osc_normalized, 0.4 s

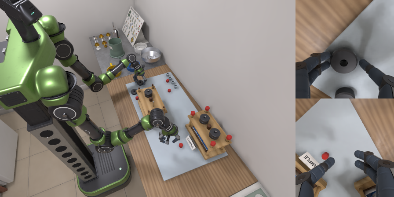R 500 -349 131, 0 0 -100, -85 53 0, 41, tips 0 -30 146, 12 29 147, -12 28 146. L 556 293 32, 0 0 -100, 61 -79 0, 61, tips 0 40 146, 12 -38 147, -12 -39 147. Base. Camera 230 -763 1085, 22 61 -76, 92 -38 -4

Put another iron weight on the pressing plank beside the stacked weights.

[0.000, 0.000, 0.000, 0.000, 0.000, 0.000, 0.34, 0.000, 0.000, 0.000, 0.000, 0.000, 0.000, 0.000, 0.000, 0.000, -0.001, 0.000, -0.005, 0.000, 0.000, 0.000, 0.42, 0.000, -0.077, -0.012, 0.000, 0.050, -0.005, 0.000, 0.055, -0.005, 0.000, 0.000, 0.000]
